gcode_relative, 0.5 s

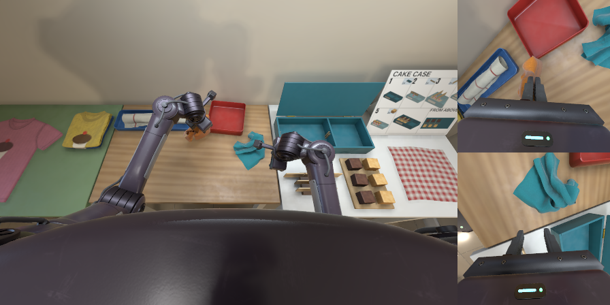R 430 -179 111, 27 0 -96, 94 -19 27, 42. L 573 117 149, 37 3 -93, -65 -71 -28, 3. Base. Head 0 62. Camera 120 0 755, 47 0 -88, 0 -100 0

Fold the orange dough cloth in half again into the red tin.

T1 G91 G1 X-0.2 Y0.2 Z0.1
T2 G91 G1 X75.3 Y-49.9 Z32.2 A11.9 B-6.1 C-25.9 S0.0
